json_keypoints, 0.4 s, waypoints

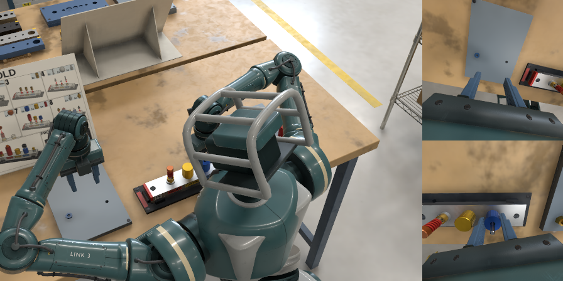R 292 -93 66, 0 0 -100, 3 -100 0, 32. L 378 242 145, 1 0 -100, -19 -98 0, 50. Base. Camera -429 535 1138, 52 -47 -72, -64 -76 3
{"right": {"points": [291.4, -93.4, 185.5, 291.3, -67.5, 65.5, 292.7, -119.3, 65.5]}, "left": {"points": [377.0, 242.4, 265.2, 370.9, 207.5, 145.2, 384.6, 276.7, 145.2]}, "base": [0.0, 0.0, 0.000]}

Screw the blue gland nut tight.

{"right": {"points": [291.4, -93.3, 185.5, 295.6, -83.9, 65.5, 288.4, -102.9, 65.5]}, "left": {"points": [377.1, 241.9, 265.3, 370.9, 207.1, 145.3, 384.6, 276.2, 145.2]}, "base": [-0.1, 0.0, 0.000]}
